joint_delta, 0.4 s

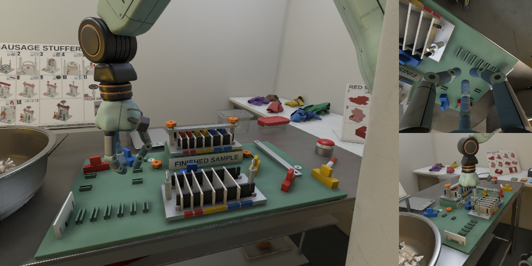R joints -36 18 106 -7 51 -43, 369 262 999, 0 -2 -100, 11 99 -2, 19, tips 0 -18 147, 15 9 147, -16 9 146. Torso joints 275. Base. Camera -62 267 1225, 86 -36 -35, -38 -92 2

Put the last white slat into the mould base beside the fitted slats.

R425605361498535577501t500500500i500500499m501500500 B500500500
